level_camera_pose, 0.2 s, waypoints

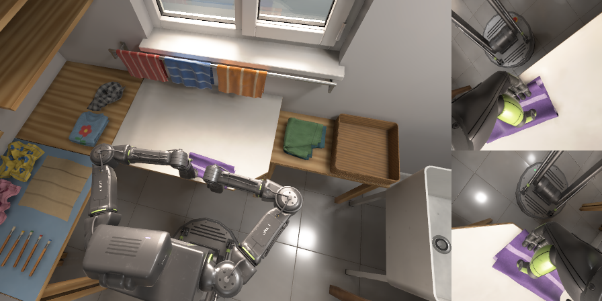R -83 1045 296, 16 74 65, -20 67 -71, 29, tips 15 25 124, 21 68 126, 4 69 126, -12 69 122, -28 70 109. L -249 1042 368, 16 75 65, 19 -67 72, 28, tips 15 -25 124, 21 -68 125, 4 -69 125, -12 -69 122, -27 -71 109. Base. Camera 1887, -6 92 39, 100 7 0
R479761324516574565480567429029t500500500i500500500m500500500r500500500l500500500 L438761342516575565519433572028t500500500i500500500m500500500r500500500l500500500 B500500500

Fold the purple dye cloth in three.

R479763325516574565480567429029i500501501r499499501 L438763344516574565519433572028t500501500i500500501m500500501r500501500
